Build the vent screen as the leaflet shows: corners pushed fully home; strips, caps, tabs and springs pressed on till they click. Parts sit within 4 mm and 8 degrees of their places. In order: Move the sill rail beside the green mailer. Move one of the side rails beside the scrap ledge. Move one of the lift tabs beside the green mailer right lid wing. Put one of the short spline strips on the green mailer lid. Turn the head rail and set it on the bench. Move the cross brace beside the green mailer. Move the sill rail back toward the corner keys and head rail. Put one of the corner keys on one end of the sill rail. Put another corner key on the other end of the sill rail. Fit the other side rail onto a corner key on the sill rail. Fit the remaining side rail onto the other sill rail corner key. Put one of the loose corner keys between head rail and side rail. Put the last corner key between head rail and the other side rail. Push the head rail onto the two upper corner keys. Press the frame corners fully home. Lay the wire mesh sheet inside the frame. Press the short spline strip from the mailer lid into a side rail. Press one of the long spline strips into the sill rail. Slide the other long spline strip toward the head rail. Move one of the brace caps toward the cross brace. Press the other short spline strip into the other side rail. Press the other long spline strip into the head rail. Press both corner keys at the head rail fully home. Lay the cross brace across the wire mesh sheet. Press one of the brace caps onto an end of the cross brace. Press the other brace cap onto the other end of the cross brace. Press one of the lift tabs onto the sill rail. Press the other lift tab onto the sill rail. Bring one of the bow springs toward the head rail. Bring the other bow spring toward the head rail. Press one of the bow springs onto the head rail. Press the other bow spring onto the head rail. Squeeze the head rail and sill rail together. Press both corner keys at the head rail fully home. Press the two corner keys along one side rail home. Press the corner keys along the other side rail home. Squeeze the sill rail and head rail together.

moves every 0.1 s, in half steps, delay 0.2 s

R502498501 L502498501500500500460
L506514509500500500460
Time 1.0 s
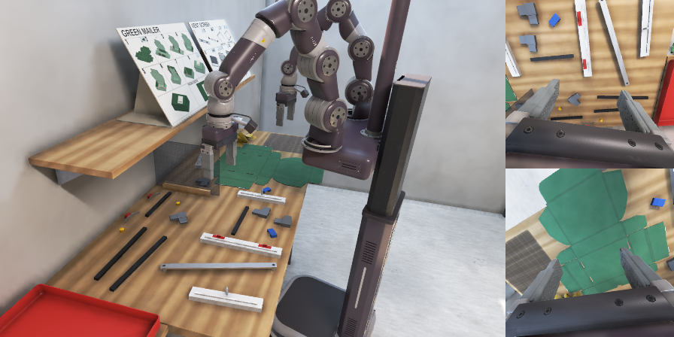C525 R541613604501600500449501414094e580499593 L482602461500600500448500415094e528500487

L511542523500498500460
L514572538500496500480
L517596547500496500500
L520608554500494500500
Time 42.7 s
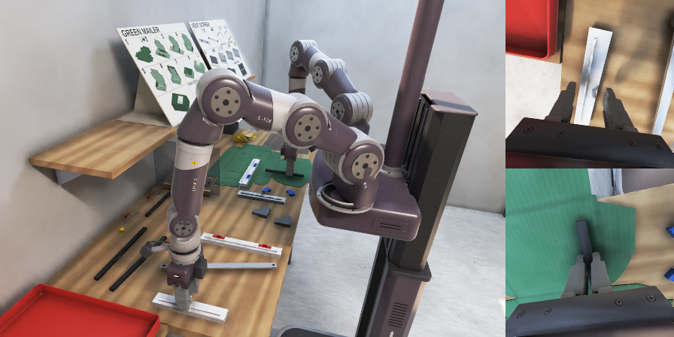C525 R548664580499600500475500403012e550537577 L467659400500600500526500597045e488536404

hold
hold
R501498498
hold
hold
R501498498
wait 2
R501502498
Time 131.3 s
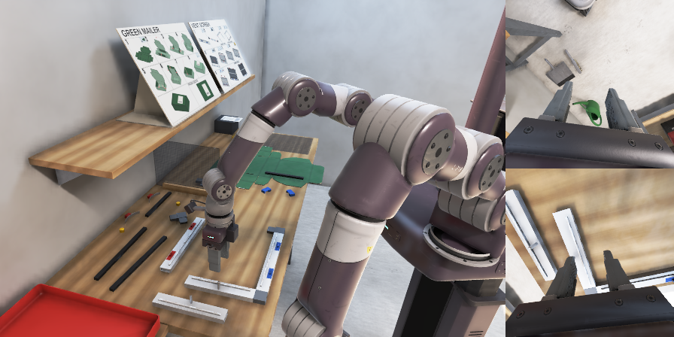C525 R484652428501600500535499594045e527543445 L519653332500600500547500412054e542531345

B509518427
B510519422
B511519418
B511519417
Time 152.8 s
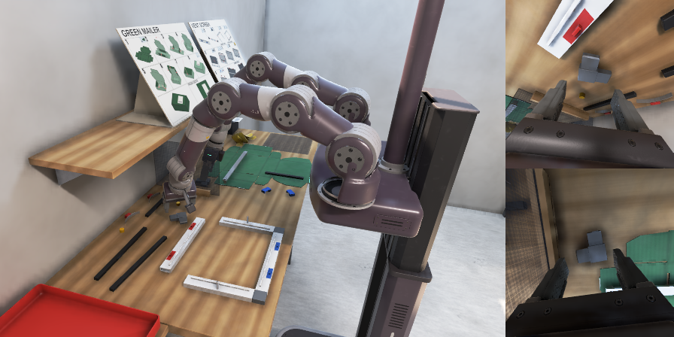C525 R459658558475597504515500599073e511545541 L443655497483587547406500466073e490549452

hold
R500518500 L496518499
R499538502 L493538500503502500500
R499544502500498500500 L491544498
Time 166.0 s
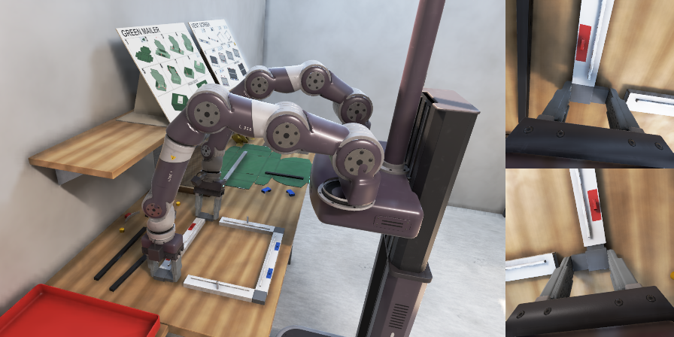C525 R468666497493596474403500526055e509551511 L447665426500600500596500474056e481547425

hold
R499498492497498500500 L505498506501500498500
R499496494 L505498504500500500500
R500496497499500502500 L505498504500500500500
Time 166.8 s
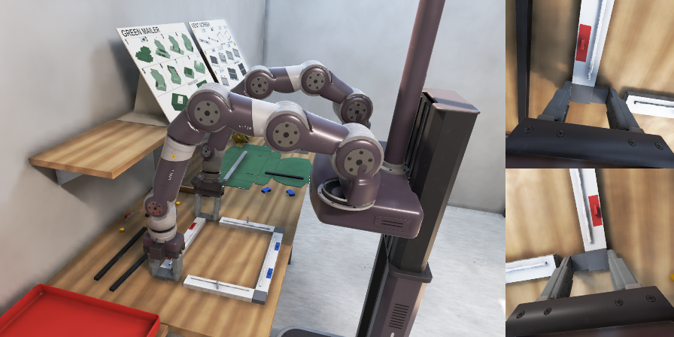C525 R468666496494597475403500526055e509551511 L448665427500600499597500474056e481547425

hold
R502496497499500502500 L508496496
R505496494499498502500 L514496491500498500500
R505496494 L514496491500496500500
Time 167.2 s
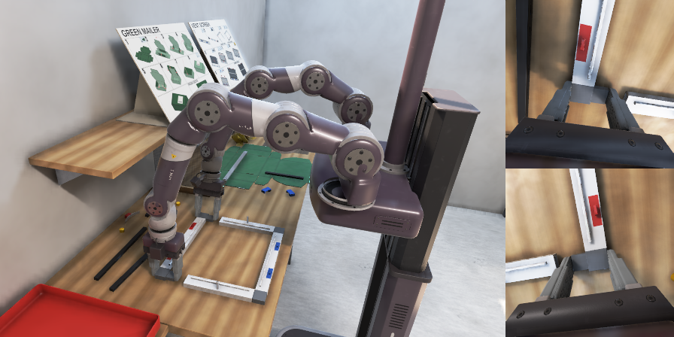C525 R468666496494597475403500526055e509551511 L448665427500600499597500475056e481547425

R502498497 L510498493
hold
R502498501
hold
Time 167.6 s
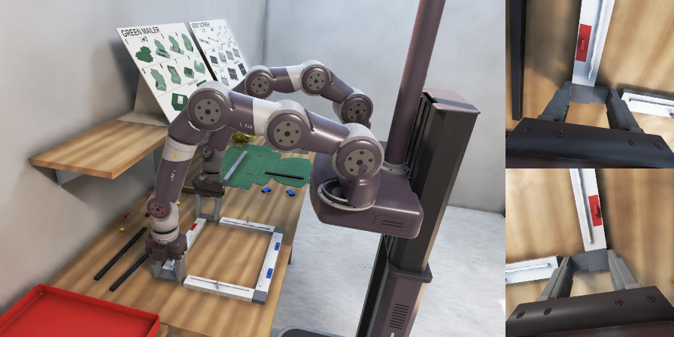C525 R469666495494596474403500524055e509551510 L450665425500600499597500476056e482546424

hold
hold
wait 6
R502496501500500500514 L503498500500500500514
hold
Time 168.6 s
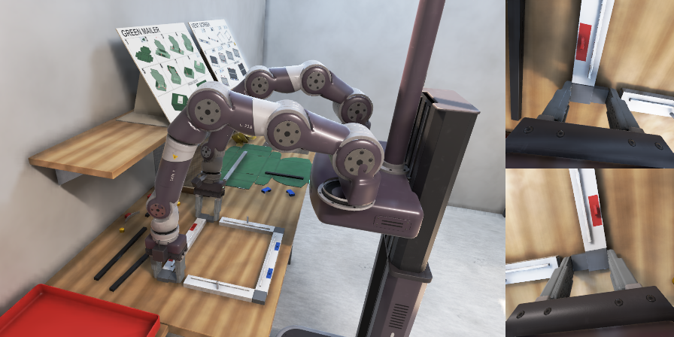C525 R469666495494596474403500524055e509551510 L450665425500600499597500476056e482546424

R503498502 L502498501
hold
R502496501 L502496501
R502484501 L502484501
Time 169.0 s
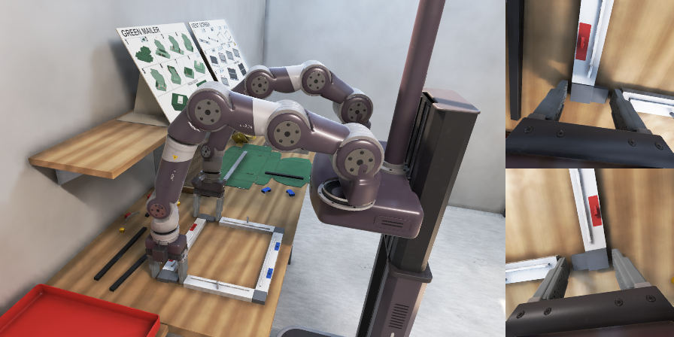C525 R469666495494597475403500524069e509551511 L450665425500600499597500476070e482546424

R503472500 L502472501
R504470501 L504468501
R504474501 L504472501
L502484501
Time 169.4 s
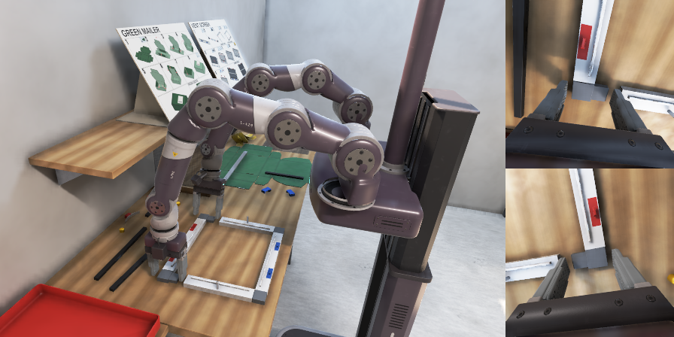C525 R468663495494597475403500524069e510547511 L450662425500600499597500476070e483543424

hold
R502498501 L502498501
hold
R500498500502500501500 L500498503500500500460
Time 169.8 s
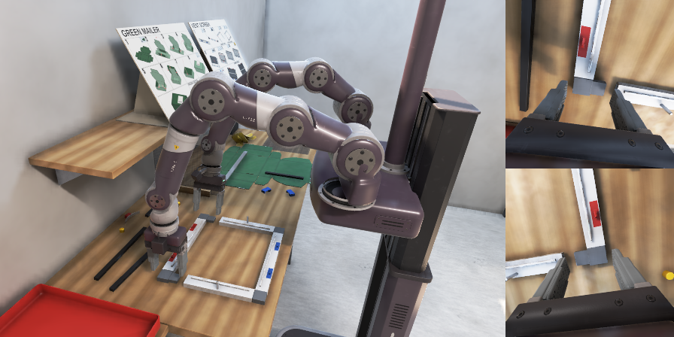C525 R469660495494597475403500524069e510546511 L450659425500600499597500476070e483541424

R488498499510500497500 L481498516500500500460
R472496497518500496460 L459498529502502501460
R458498496525502493460 L453498533502502501467
R452500497529502494460 L460498527
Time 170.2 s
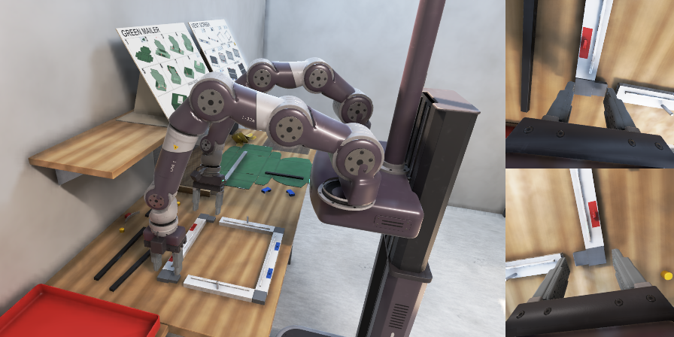C525 R467660495495598479403500524064e509547508 L447659427500600499597500476024e482543425

R461502496526502495470 L478496516
R472502497520502497500
R487502500511500498500
hold
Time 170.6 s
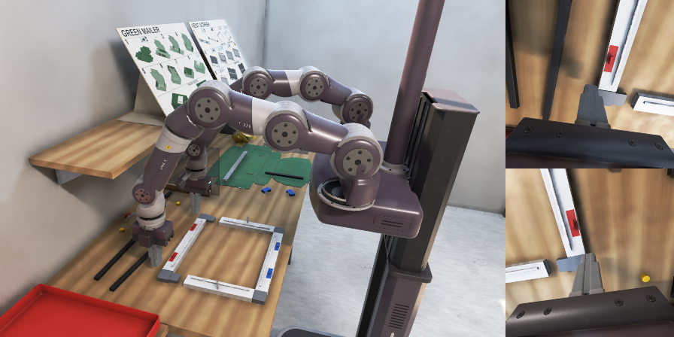C525 R457661494500600497403500525000e506553502 L440659431500600500597500475000e482546428

hold
hold
R504506501 L504506501
R504514501 L504514501
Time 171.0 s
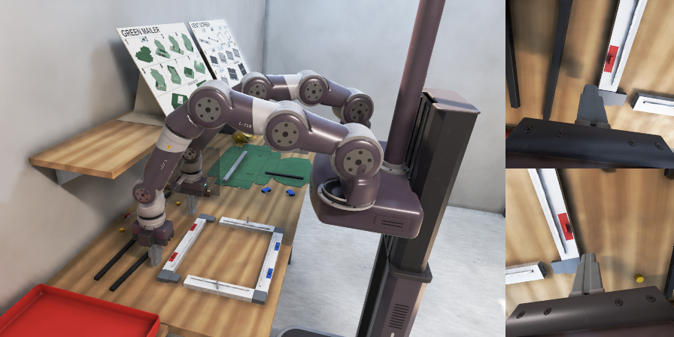C525 R456661495500600500403500525000e506554501 L440659431500600500597500475000e482546427

R506522499 L506520499
R506522499499498502500 L506520499
R507520500 L506516499500500500500
R506514502 L507512500
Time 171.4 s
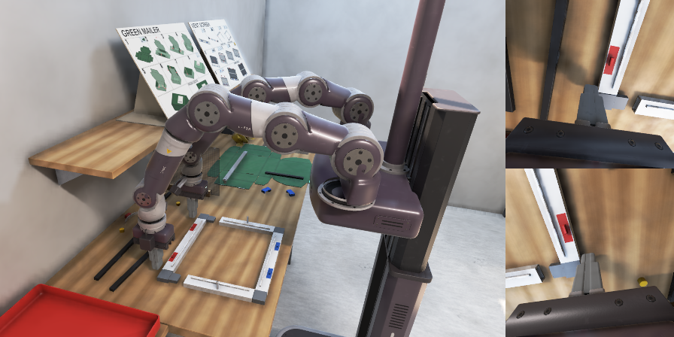C525 R457665494500600500403500524000e505557501 L441663431500600500597500475000e481549427

R512506501 L511506498
R517500497 L517500497
R518498496 L517496497
R516498499 L514496498
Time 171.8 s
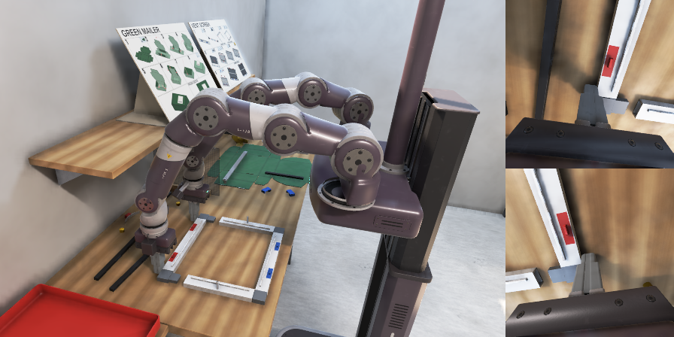C525 R459667494500600500403500524000e505558500 L442665431500600500597500476000e481550427

R516498499 L514498498
R513498500 L513498500
R512498497 L513498500
R514498498 L513498500
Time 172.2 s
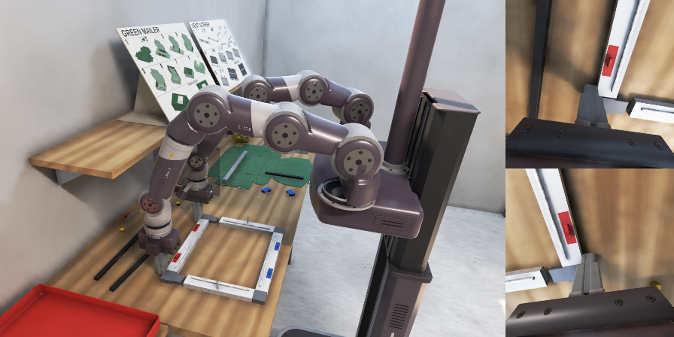C525 R461667493499600500403499524000e506556500 L445665430500600500597500476000e481548427

R514498498 L514498498
R514498498 L514498498
R513498500 L512496497
R513498500 L511496498
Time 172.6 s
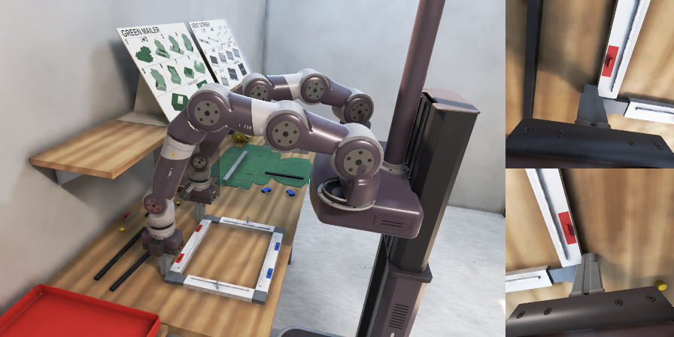C525 R464667493499600500403500524000e507555499 L447665430500600500597500475000e481547427

hold
hold
hold
hold
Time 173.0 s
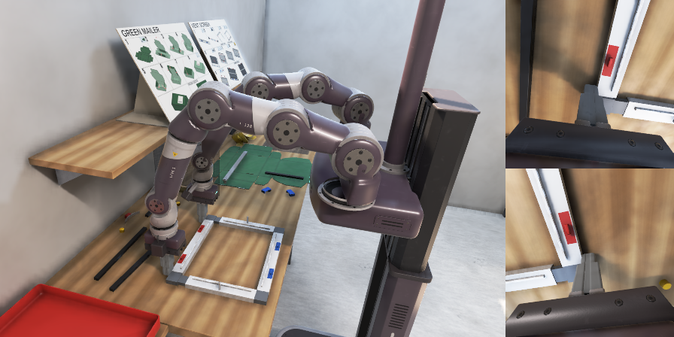C525 R465667493500600500403500524000e507554499 L448665429500600500597500475000e482547427

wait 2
R502496501 L502496501
R496482502 L496482502
R492468504 L490468503
R492462504 L492462504
R496466502 L496464502
R500478500 L500478503
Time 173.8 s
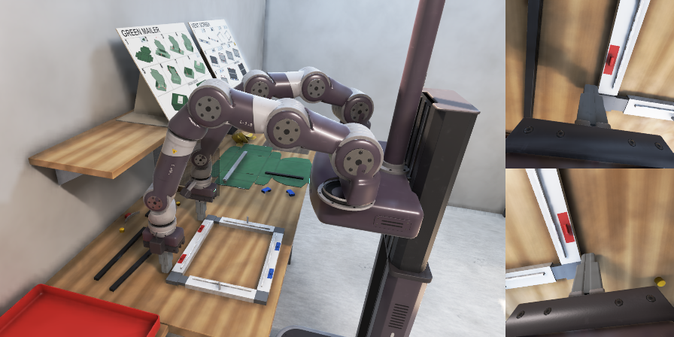C525 R463663493499600500403500524000e507550500 L447661429500600500597500475000e483543427

hold
hold
R502498501
R503498502500500500540 L506494499500498500540
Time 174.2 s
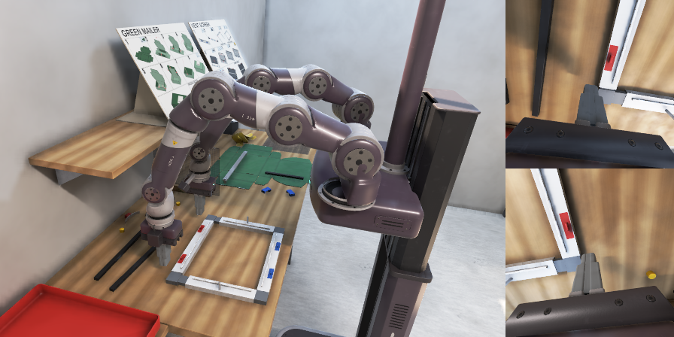C525 R463660493499600500403500524000e508549500 L446657430500600500597500475000e483541427

R503498502500500500540 L522480501500492500540
R503498502500500500540 L542468504500482500540
R502498501500500500540 L577472507500466500540
R503494500500498500540 L609484511500450500530
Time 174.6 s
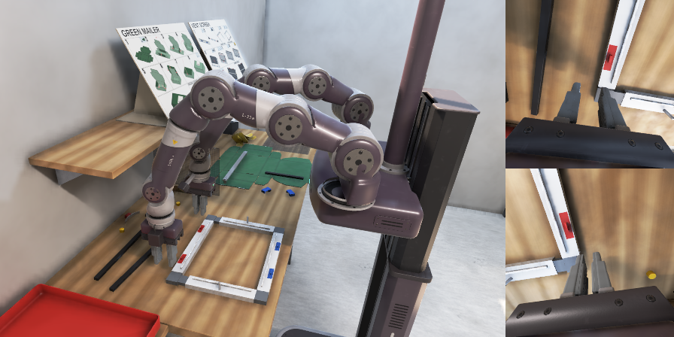C525 R463660493500600500403500524040e508549500 L450654430500600500598500481056e485537427

R508476496500490500518 L626492511498442499500
R513460492500480500500 L627496509498442499500
R520462483500460500500 L627496509500442500500
R529478474500440500500 L627496509501442498500
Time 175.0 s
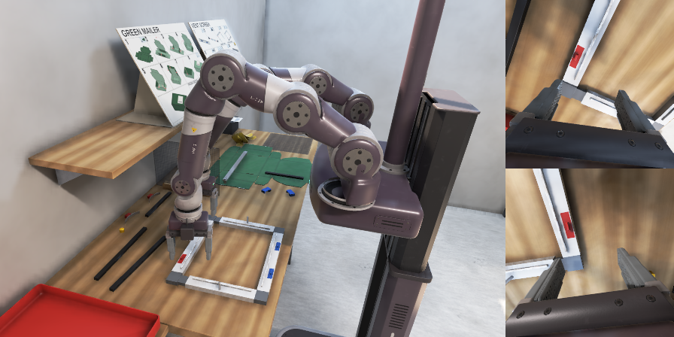C525 R464657492500600500402500519085e509545499 L470653432500600500599500514086e490528430

R535490469500430500500 L626496508500442497500
R535494469500430500500 L623496509500444497500
R534496471500430500500e504492488 L613496509498448499500e519508531
R534498471500430500500 L601498508500454500500
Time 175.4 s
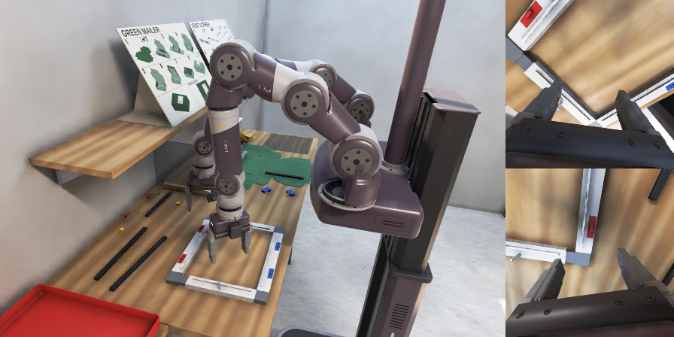C525 R469653487500600500403500477085e512540495 L496652433500600500585500553086e494526435

R533498472500436500500 L580498507500464500500
R528496476500446500500 L556496504501474498500
R521498481501456498500 L532498501500486497500
R517500487501468498500 L512500501
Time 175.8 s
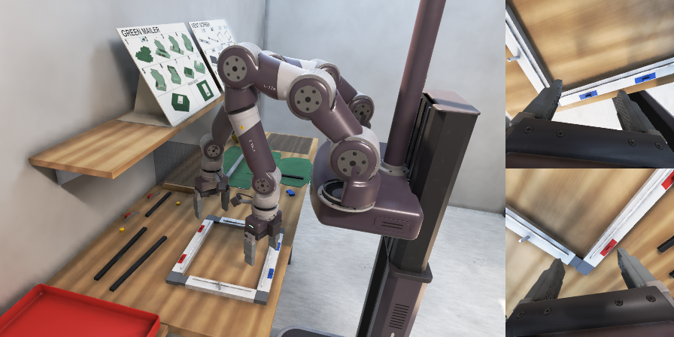C525 R476652481500600500424500435085e514537491 L515652435500600500565500576086e497529442

R509498494500482500500
R504498498
hold
hold
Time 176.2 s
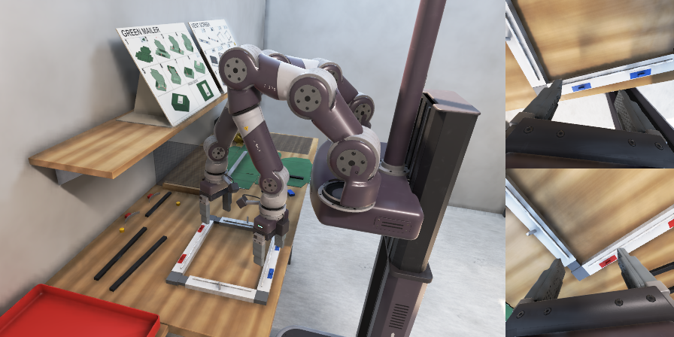C525 R478652479500600500439500421085e515537490 L517652435501600500562500579086e497529443

B500498504
B502492515
B504484531
B506476546
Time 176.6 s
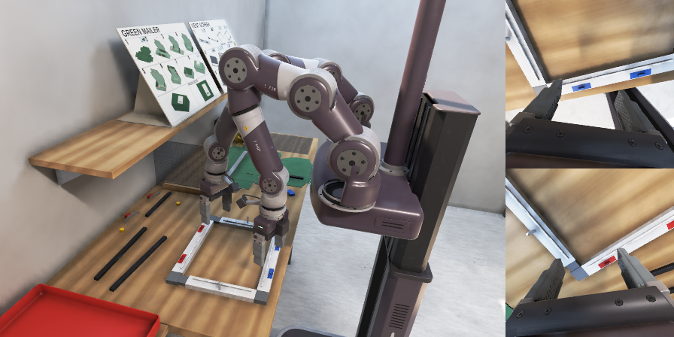C525 R478652477500600500441500420085e515537490 L518652434501600500560499580086e497529442

B508470559
B509466568
B510463572
B510463572
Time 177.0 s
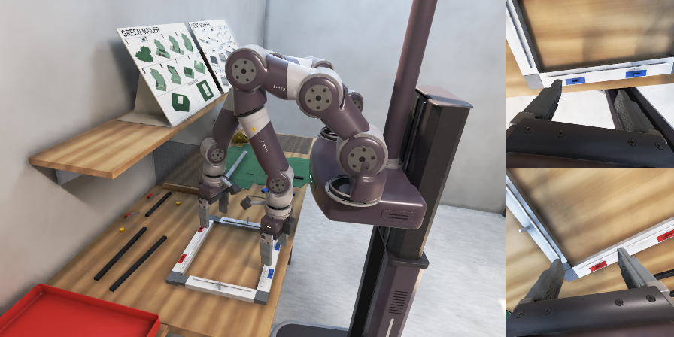C525 R476652473500600500453500412085e511537491 L522652437501600500547500588086e501529441

B510465569
B509470561
B507475549
B504483534
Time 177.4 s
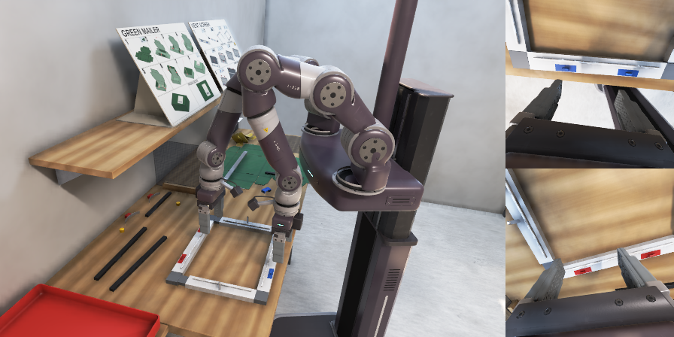C525 R475652466500600500473500404085e506537490 L528652440501600500527500596086e506529439

B502491518
hold
hold
hold
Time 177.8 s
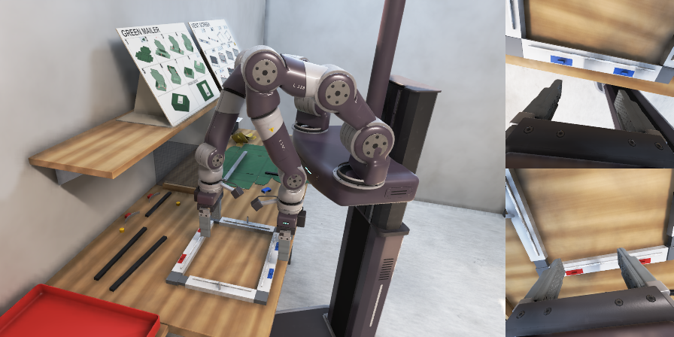C525 R475652464500600500478500403085e504537490 L529652441501600500523500597086e508529439

hold
hold
hold
hold
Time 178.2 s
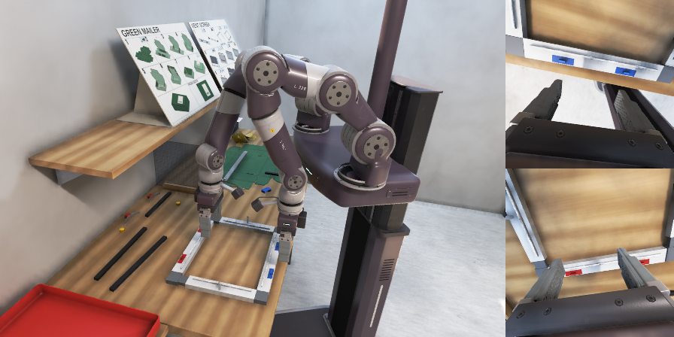C525 R475652464500600500477500403085e504537490 L529652441501600500523500597086e508529439

hold
R478498499 L505516504e505516504
R454500496e492514507 L505532506e498534506
R429502492e484516505 L504534508499500502500e495540506
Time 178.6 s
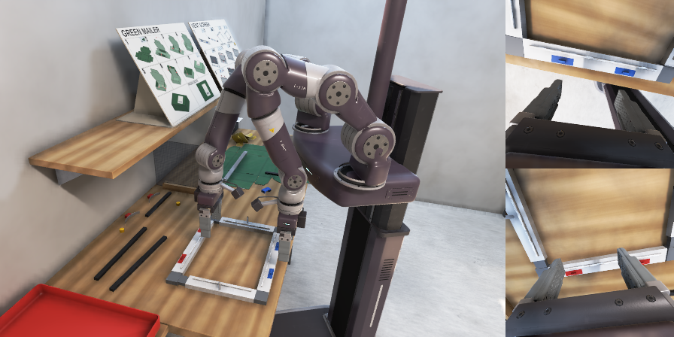C525 R474652464500600500478500403085e504538490 L530654441501600500523500597086e508530439

R416502490 L504524505e491532506
R423518493500502500500 L505516504
R442530494
R470536497
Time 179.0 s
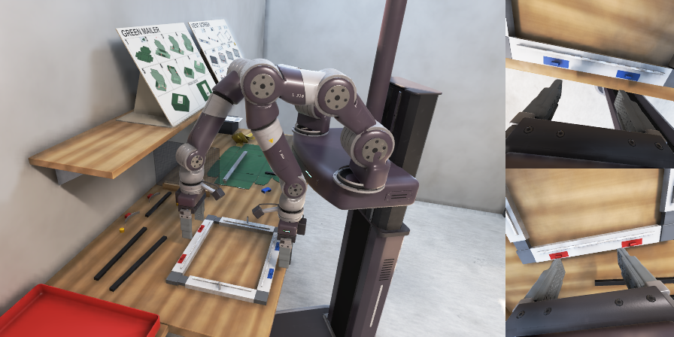C525 R458654462501600500477501403085e497547491 L530660442500600500523500597086e507537441

R493534500
R502522501
hold
hold
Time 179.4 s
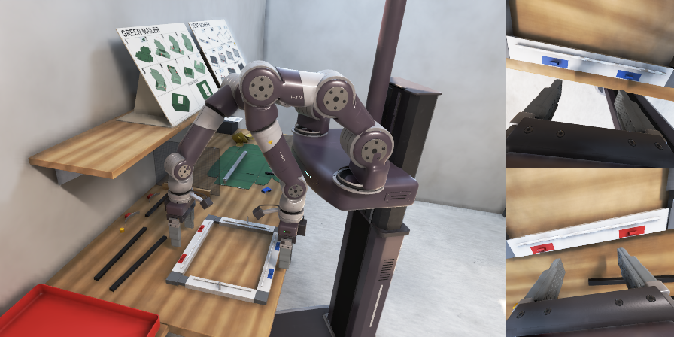C525 R454661461500600500477500403085e494554491 L530660442500600500523500597086e506537441

hold
R503506502 L498506503
R503516502 L494516505502502501500
R503524502 L491522506
R503524502 L490522503
